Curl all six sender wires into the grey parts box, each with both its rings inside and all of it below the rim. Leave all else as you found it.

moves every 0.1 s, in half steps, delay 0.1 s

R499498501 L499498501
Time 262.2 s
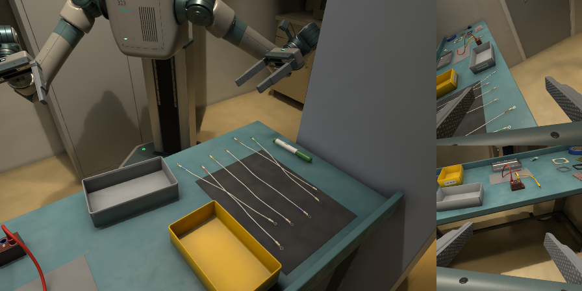C536 R364593416541551424409523467128e309621517 L523588451423544454461525589128e573605553

R499494501 L499492501
R499480501e500482500 L499480501e501482499
R500462503e501466501 L500462503e500464500
R498444504e500448500 L498444504e500448500
R498434504e500440494 L498432504e504440496
R497434503e499440493 L497432503e504440496
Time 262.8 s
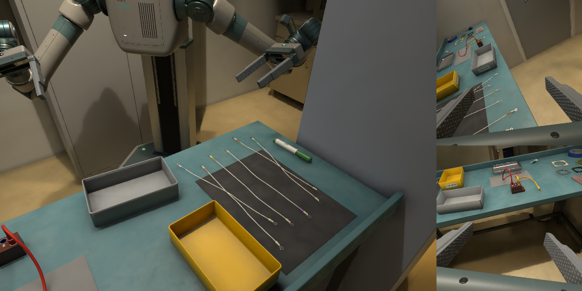C536 R364588416541551424409523467128e309616516 L524583451423544454461525589128e573600553

R499438501e499442496 L499438501e504442496
R499444501e500446500 L499446501e500446500
R500444503e500446500 L500444503e500446500
R500448503e500448503 L500448503e499448501
R500460503e503456509 L500458503e496454504
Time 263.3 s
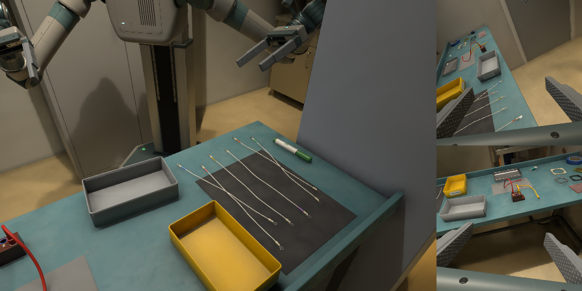C536 R364574416541551424409523467128e308602515 L524569451423544454461525589128e574585552

hold
R497492503 L497490503
hold
hold
hold
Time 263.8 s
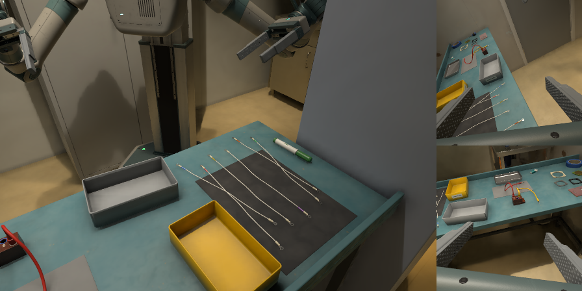C536 R364571416541551424409523467128e309599517 L523565451423544454461525589128e573582553

hold
hold
Le508484509
Le515472516
Le521462522
L499498501500500500460e519462520
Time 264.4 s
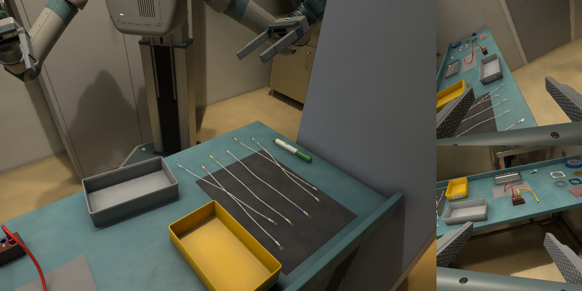C536 R364571416541551424409523467128e309598517 L523565451423544454461525589128e574580554

L488492481494494506460e510480510
L475486454488488511460
L462478423480480519460
L453470401475476524460
L447466390471472528484
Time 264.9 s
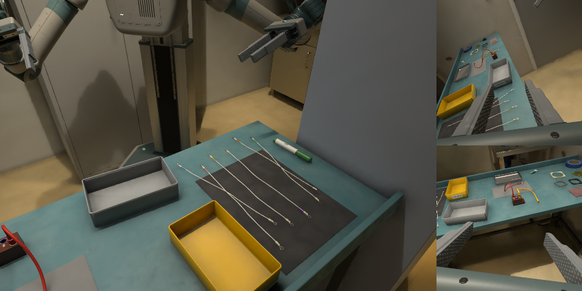C536 R364571416541551424409523467128e309598517 L519563440424533444451528583047e575579553

L447466387470472529500
L450470390468470530500
L454476394467470529500
L455486399467470529500
L457494400468472528500
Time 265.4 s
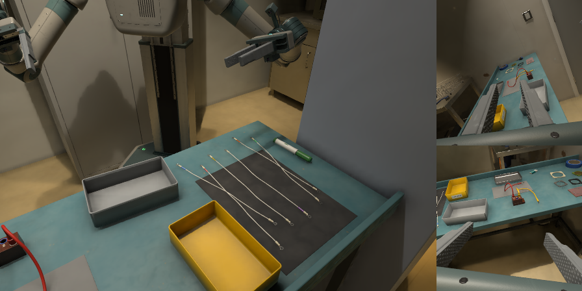C536 R364571416541551424409523467128e309598517 L509558419432507427432532566040e569589544

L455500401468472528500
L451502403467470526500
L447498404467470526500
L443490405467472526500
L440478405468472528500
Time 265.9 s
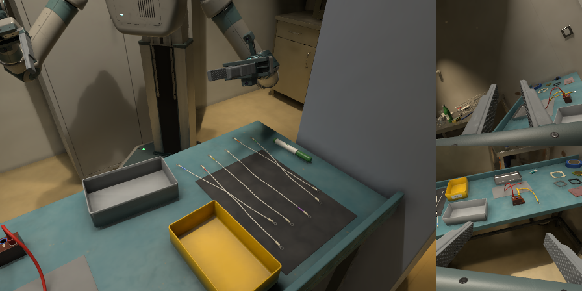C536 R364571416541551424409523467128e309598517 L500558398450477417415530543040e550608531

L441470404470472529500e337570402
L447464401474470531500e335554398
L454464400477468531500e338536395
L464468393482464531500e340520393
L473476388488462531500e359500391
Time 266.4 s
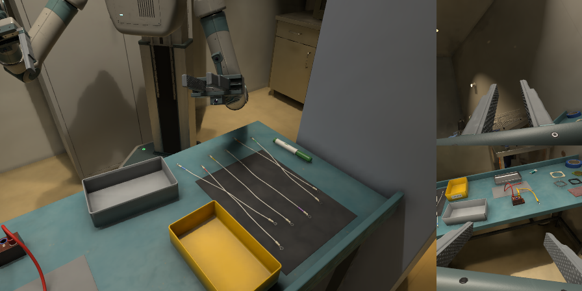C536 R364571416541551424409523467128e308598517 L489552375479450416402515516040e512622507

L481492382498460530500e375486393
L490508380507460527500e379474397
L498528380515460524500
L502546381524462522500
L505560390531464520500
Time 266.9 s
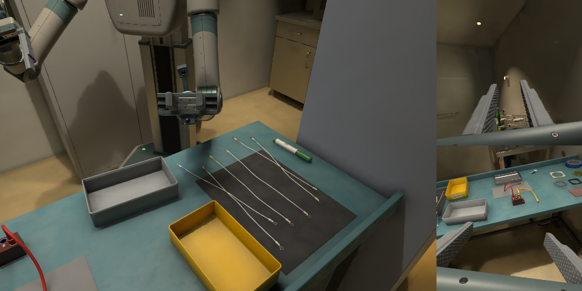C536 R364571416541551424409523467128e308598517 L487553352509451413400498491040e493619490

L509570397535466519500
L510576404538470519500e395444429
L516580410541472519500e415438429
L519582418543476519500e431436431
L523582426543480519500e451432431
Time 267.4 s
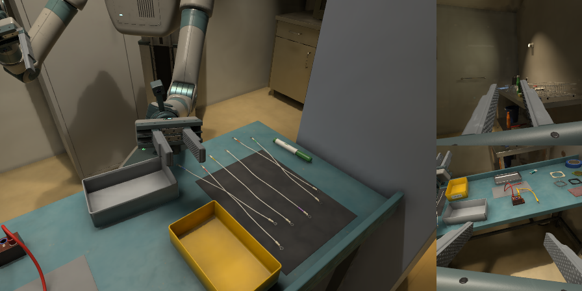C536 R364571416541551424409523467128e308599517 L489567331535475410406490466040e470610475

L528580434545484521500e466432433
L535576441545486521500e482432432
L541568453546488522500
L547560463546490522500
L556548474546490522500
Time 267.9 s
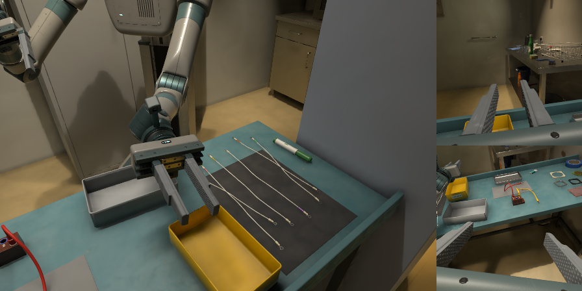C536 R364571416541551424409523467128e308598517 L497585317547513413413490452040e463594459

L561542486545492524500
L566534500545492524500
L570528513545494524500
L573522527546494522500
L577518540546496522500
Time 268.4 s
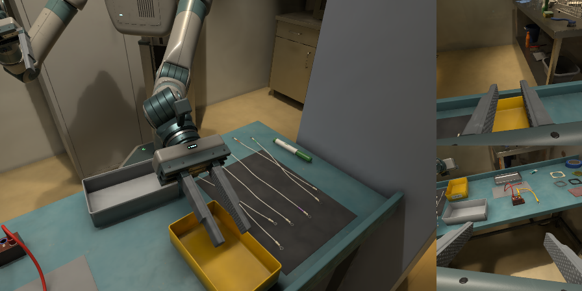C536 R364571416541551424409523467128e308598517 L509592316547544423417493445040e466584451

L580516551546496522500
L578518561545498524500
L576526568543500525500
L571536574542500524500
L562548571538500522500
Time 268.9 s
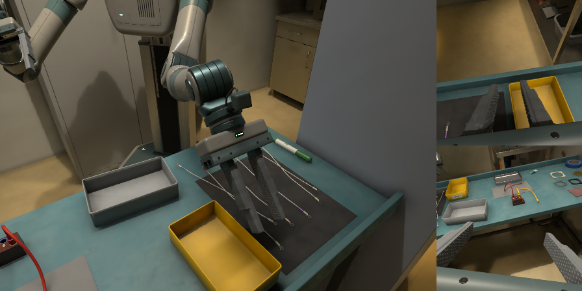C536 R364571416541551424409523467128e308598517 L526597327539573443418498442040e474575443

L551556565532500519500e536480488
L533546546521502513500e520488492
L518524527
L505506511504500502500
hold
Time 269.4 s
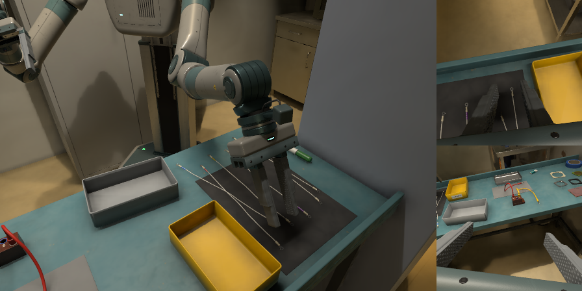C536 R364571416541551424409523467128e308598517 L534606337530585456418499443040e480572441

hold
L500498503
hold
hold
L501496504
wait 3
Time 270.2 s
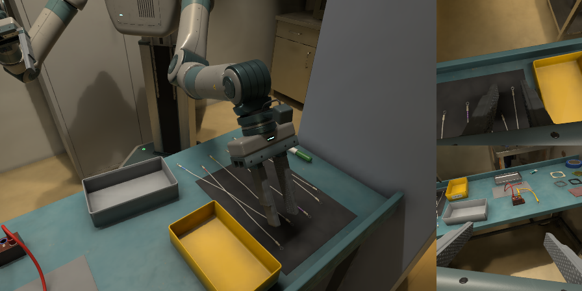C536 R364571416541551424409523467128e308598517 L534606337530585457418500442040e480572441

L499510501500500500480
L500526500
L500548497
L502564496
L500570494500500500500
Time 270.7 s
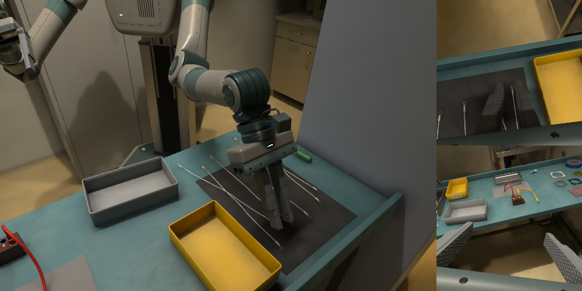C536 R364571416541551424409523467128e308598517 L534613337530585457418500442020e481573442

L502568496
L502552496
L503536497
L501518499
hold
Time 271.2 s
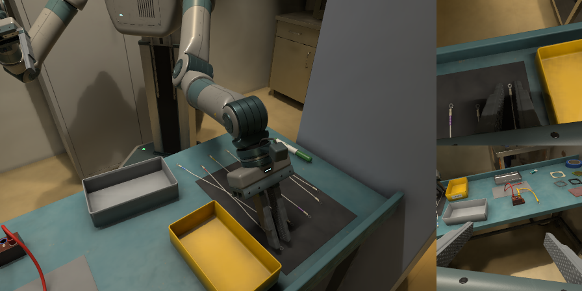C536 R364571416541551424409523467128e308598517 L535624335530585457418500442020e483575443

hold
hold
L500498503500500500480
hold
hold
hold
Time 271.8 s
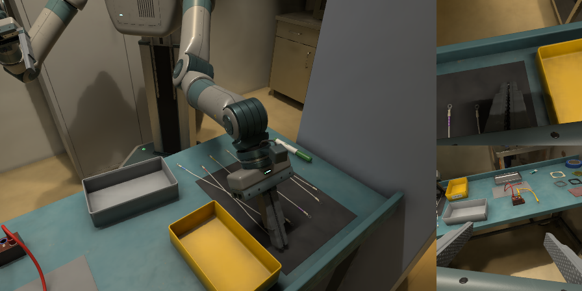C536 R364571416541551424409523467128e308598517 L534624335530585457418500442003e483575443

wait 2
L496478507
L491454514
L484416524e476494498
L478390532
L475372538
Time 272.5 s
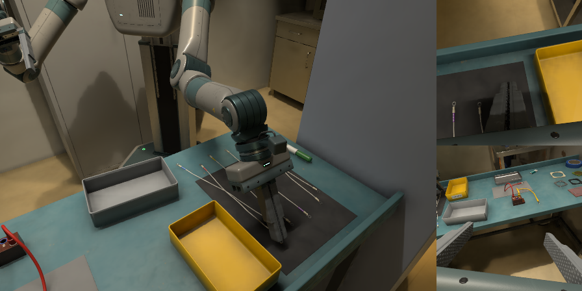C536 R364571416541551424409523467128e308598517 L533618337530585457418500442003e480576443

L474366539
L474364539
L475366538e474458481
L477368536e479452478
L479372536
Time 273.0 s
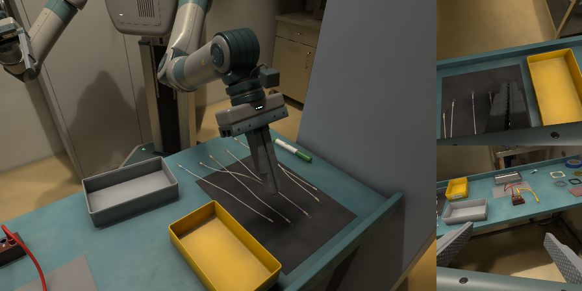C536 R364571416541551424409523467128e308598517 L528591344530585457418500443003e472571442

L482380528e471432475
L487390521e472426474
L491402511
L493412507
L486420503500496500500
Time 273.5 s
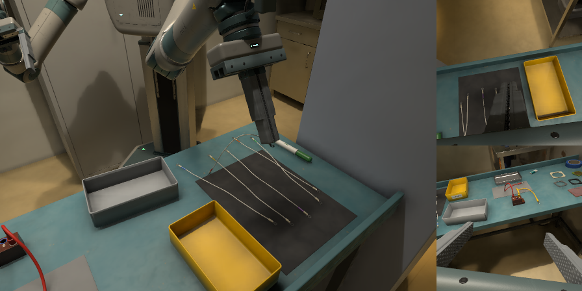C536 R364571416541551424409523467128e308598517 L524567349530585457418500442003e467558437

L479426501
L466434499500492500500
L456440501500492500500
L445448500500488500500
L435452499499488499500
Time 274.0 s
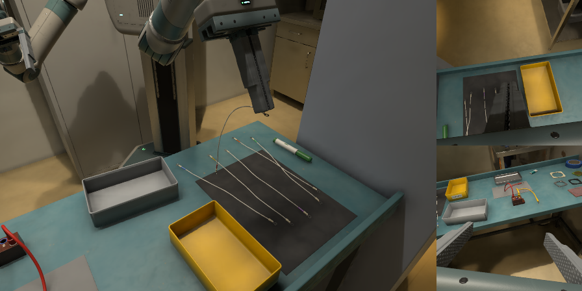C536 R364571416541551424409523467128e308598517 L518552349532585459421500439003e462546434

L422460497499484499500
L412466498499484499500e455470505
L408472497499482499500e456476509
L411480500499482499500
L418488498500484500500
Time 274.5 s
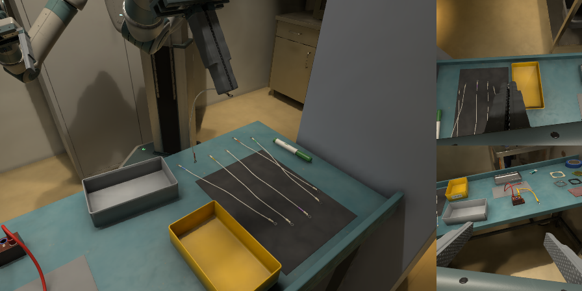C536 R364571416541551424409523467128e308598517 L503545348537585462428500431003e454541436

L431492500499486501500
L448494500499490501500
L467496501
L483498500
L494498500500498500500
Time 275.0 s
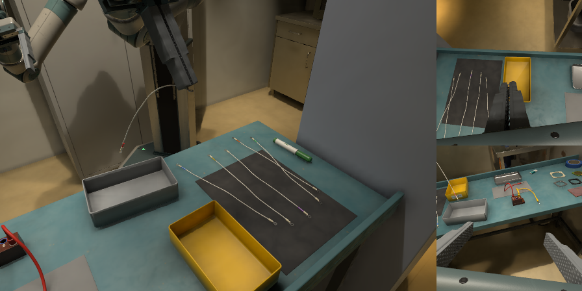C536 R364571416541551424409523467128e308598517 L489543348541584465434500424003e447538437

hold
hold
hold
hold
hold
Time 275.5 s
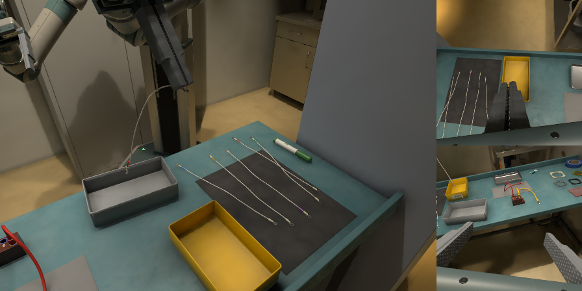C536 R364571416541551424409523467128e308598517 L488543347541584465435500424003e447537438

L504500504
hold
hold
L503498503
hold
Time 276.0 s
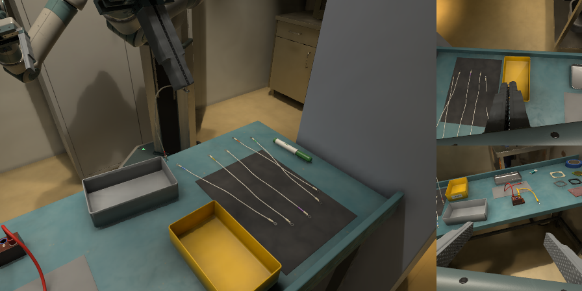C536 R364571416541551424409523467128e308598517 L488543348541584465435500424003e447537438

hold
hold
hold
hold
hold
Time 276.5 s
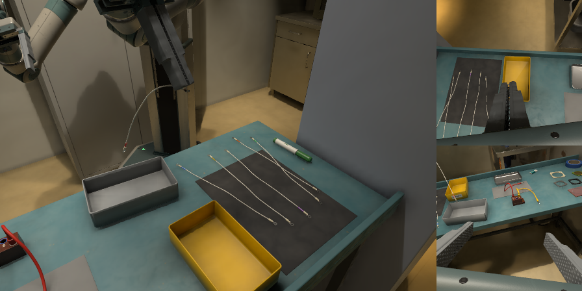C536 R364571416541551424409523467128e308598517 L488543348541584465435500424003e447537438

hold
hold
hold
hold
hold
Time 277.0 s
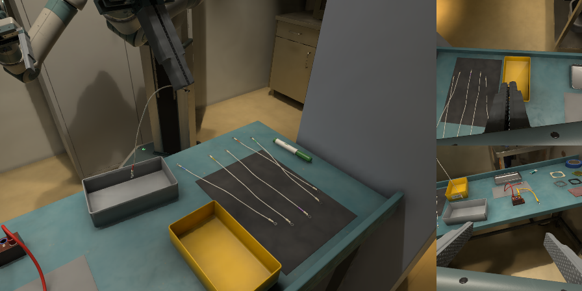C536 R364571416541551424409523467128e308598517 L488543348541584465435500424003e447537438

hold
hold
hold
hold
hold
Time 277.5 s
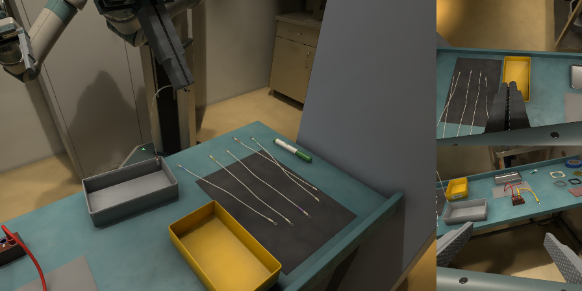C536 R364571416541551424409523467128e308598517 L488543348541584465435500424003e447537438

hold
hold
hold
hold
hold
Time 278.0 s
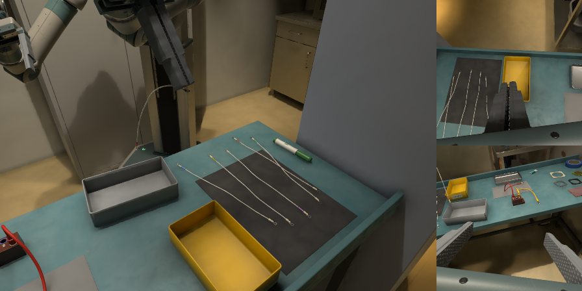C536 R364571416541551424409523467128e308598517 L488543348541584465435500424003e447537438

hold
hold
hold
hold
hold
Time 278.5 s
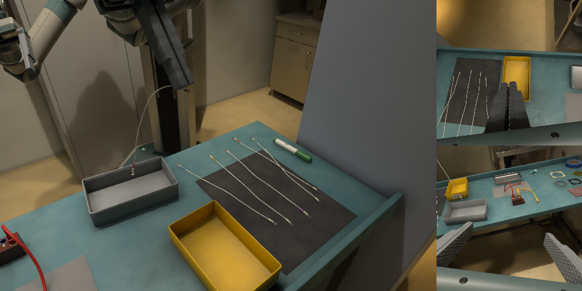C536 R364571416541551424409523467128e308598517 L488543348541584465435500424003e447537438

hold
hold
hold
hold
hold
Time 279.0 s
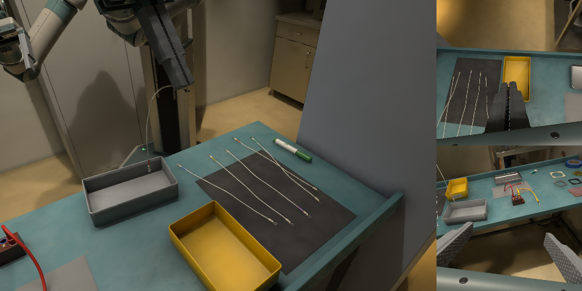C536 R364571416541551424409523467128e308598517 L488543348541584465435500424003e447537438

hold
hold
hold
hold
hold
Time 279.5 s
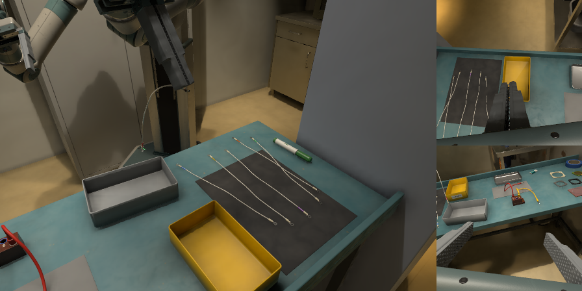C536 R364571416541551424409523467128e308598517 L488543348541584465435500424003e447537438

hold
hold
hold
hold
hold
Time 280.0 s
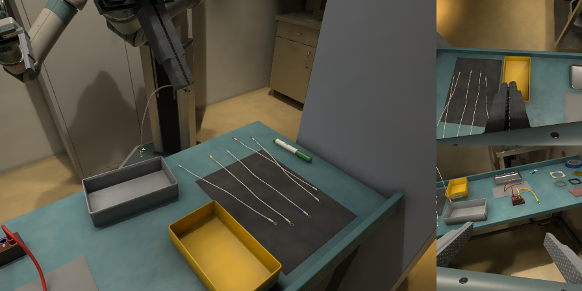C536 R364571416541551424409523467128e308598517 L488543348541584465435500424003e447537438

L504518504
L508540509
L514572520500498500500
L516592531500496500500
L516600546500488500500e487594529
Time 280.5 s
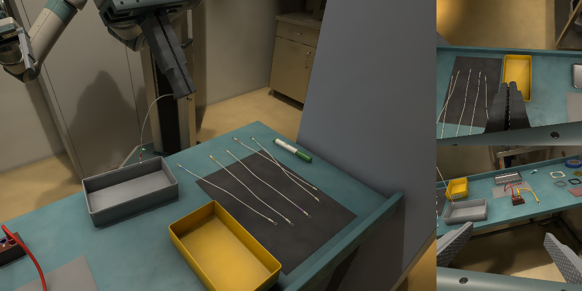C536 R364571416541551424409523467128e308598517 L489548349541584465435500424003e446542439

L510596557500482500500e484592535
L500588558499474501500
L483580552497470503500
L471572539494468503500
L461566526494466503500
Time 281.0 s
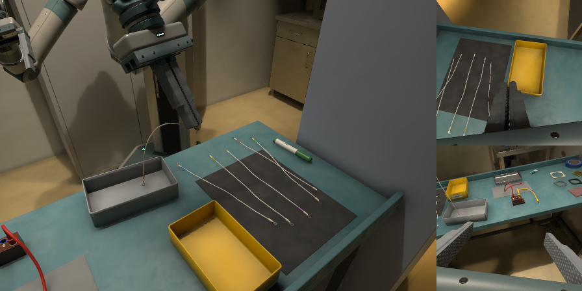C536 R364571416541551424409523467128e308598517 L489570359545584470448498415003e440562448

L457560519493466504500
L456556515493466504500
L454552513493468504500
L456550512491468503500
L459550515491466503500
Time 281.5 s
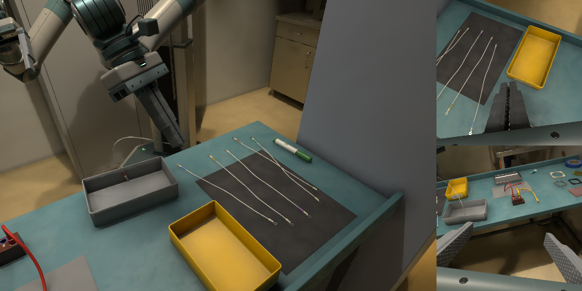C536 R364571416541551424409523467128e308598517 L481581363549584477468493406003e435565452

L464550518490464501500
L470548521489464503500
L471546522487464501500e494516511
L475544524487464501500e503520509
L477544525489464500500e511524506
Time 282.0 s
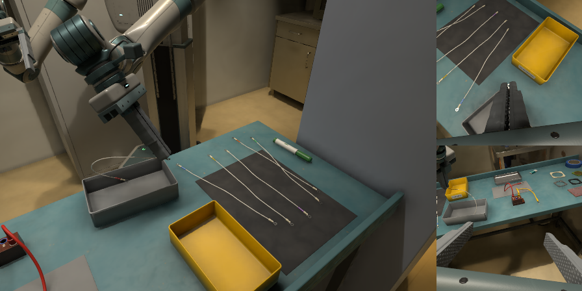C536 R364571416541551424409523467128e308598517 L473592366553583483493485401003e430568456

L480544525489464500500e510520504
L480544525489462500500e511518503
L480546525489462500500e514516500
L481550524487464501500e511516503
L485556520487466501500
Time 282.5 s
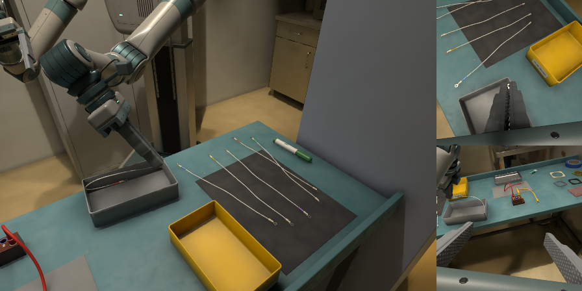C536 R364571416541551424409523467128e308599517 L468602371557582491519477405003e432573458

L490562518487468501500
L494564514487470501500
L498562510487474501500
L501550507490480501500
L503536506493486501500
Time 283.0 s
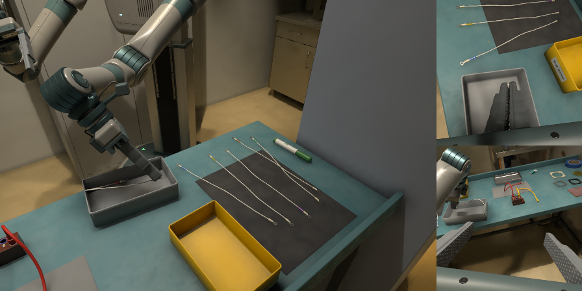C536 R364571416541551424409523467128e308598517 L465614374558581497541468414003e433576459

L503520503
L503508503499496501515
hold
hold
hold
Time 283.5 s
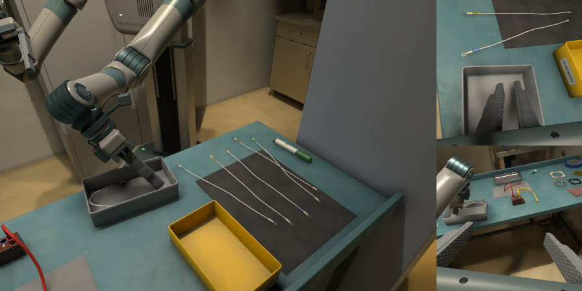C536 R364571416541551424409523467128e308598517 L465619374558582499546466418018e433577459

hold
hold
hold
hold
hold
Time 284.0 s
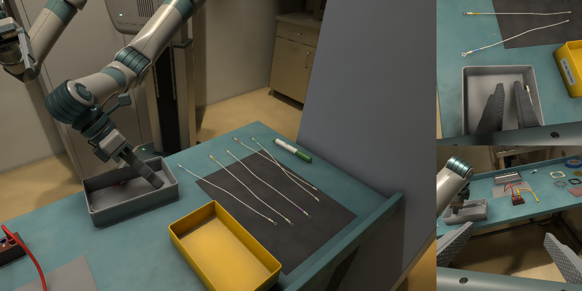C536 R364571416541551424409523467128e308598517 L465619374558582499546466418018e433577459

hold
hold
hold
hold
hold
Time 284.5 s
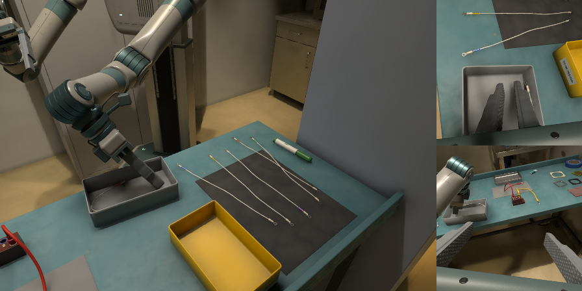C536 R364571416541551424409523467128e308598517 L465619374558582499546466418018e433577459

hold
L501478501504500502500
L499454501507500504500
L497422500513502507500
L501404499517504509500e512436455
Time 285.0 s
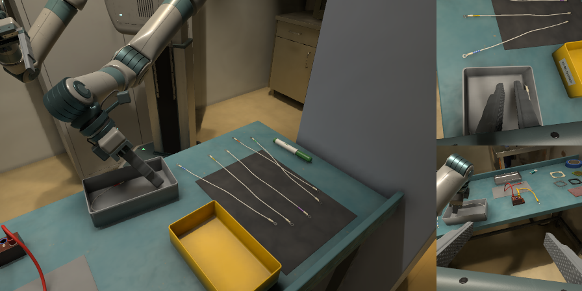C536 R364571416541551424409523467128e308598517 L465617374557582500546468418018e433575458

L517410495520512509500e522446457
L537430489517520506504
L558462486514528503500
L568482482510534502500
L574494479507538499500
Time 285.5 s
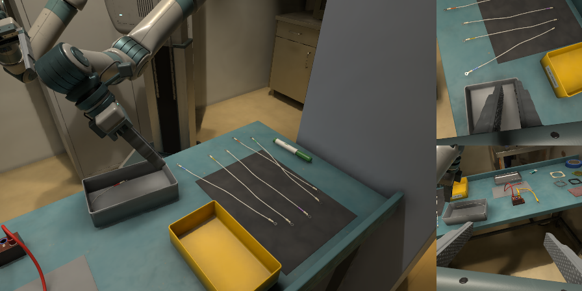C536 R364571416541551424409523467128e308599517 L469601372553584505539480410022e436567452

L575500480507540499504
L575500480506540497500
L577502479509540497500
L575500478506540497500e547530497
L577502479507542499504
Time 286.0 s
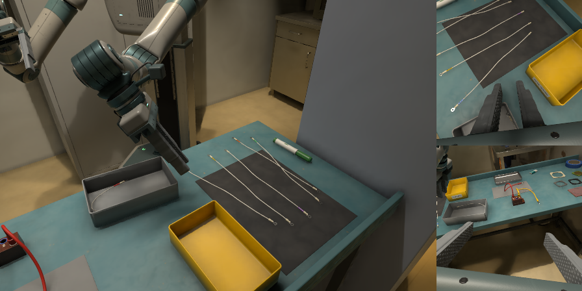C536 R364571416541551424409523467128e308598517 L486601367554584493509486401026e444574452

L578502480507542499500
L578502480507542499503
L577500479507542499500
L578500478506542497500
L578502478507544499500
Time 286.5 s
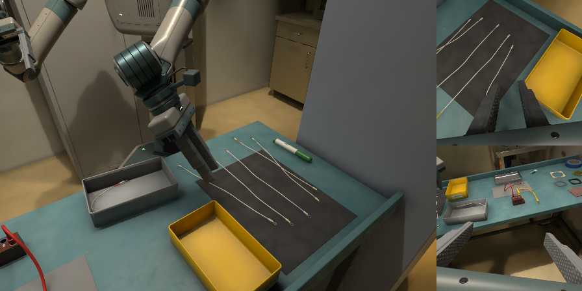C536 R364571416541551424409523467128e308598517 L502601362551584482479492403033e454580451

L578502478507544499504e565520493
L580502476507544499500
L581502478507544499500
L581510478507542499500
L578520478506538497500
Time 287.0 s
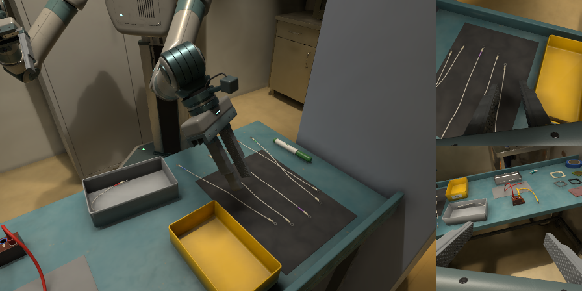C536 R364571416541551424409523467128e308598517 L518602357544585472449497414037e468583449

L568542479504528499500
L558558480501518499503
L540560484500510500500
L529548489
L514528495
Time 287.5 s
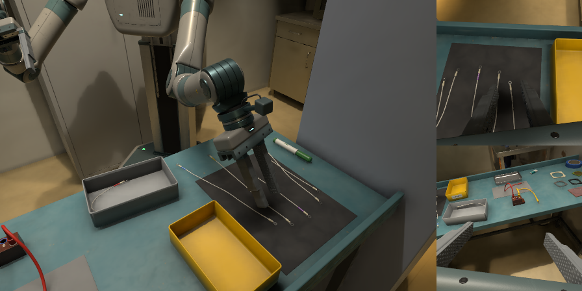C536 R364571416541551424409523467128e308598517 L531611353540586467436500423040e476585449

hold
hold
hold
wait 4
L496496501
Le507498499
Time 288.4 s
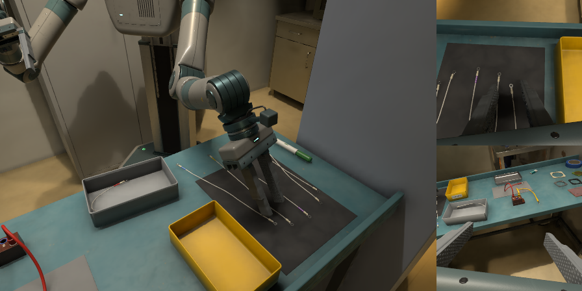C536 R364571416541551424409523467128e308598517 L532615352540586467435500424040e478586450

hold
hold
hold
L503508500500500500480
L504520499
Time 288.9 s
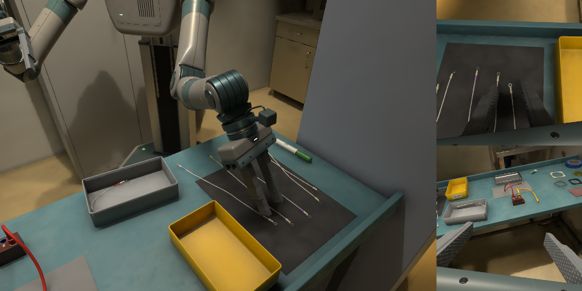C536 R364571416541551424409523467128e308598517 L532615352540586467435500424039e478586450

L509538497
L510548496
L509544495
L506534497
L504518499
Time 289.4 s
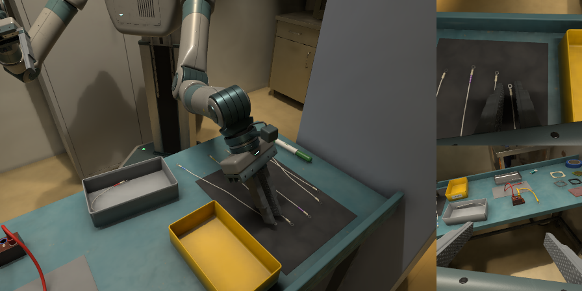C536 R364571416541551424409523467128e308598517 L533623351540586467435500424020e480587451

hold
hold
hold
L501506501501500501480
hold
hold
